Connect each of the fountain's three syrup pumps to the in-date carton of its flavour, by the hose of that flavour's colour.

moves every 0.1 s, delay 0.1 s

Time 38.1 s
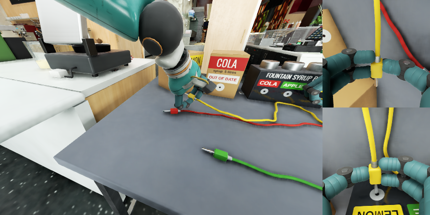C532 R626544324502600507406500534009t500485629i512511630m488511630e622441259 L527543330546576546434564461007t500514630i512491630m488488631e434465303 E500532

R502500507
R503499508
R503500505
hold
hold
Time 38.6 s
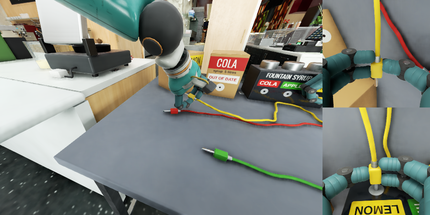C532 R627544326502600506406500533009t500485629i512511630m488511630e621442262 L527543330546576546434564461007t500514630i512491630m488488631e434465304 E500532

hold
R503499508
R505499514
R506499517
R505498515
R505497515
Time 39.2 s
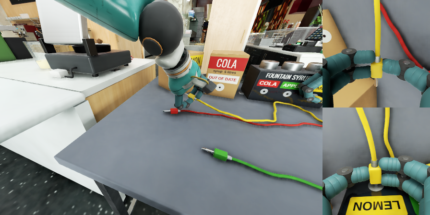C532 R628545329502600505406500533009t500485629i512511630m488511630e619444265 L527543330546576546434564461007t500514630i512491630m488488631e434465304 E500532

R506497515 L501501501
hold
R504497511
R503498507
R501498503
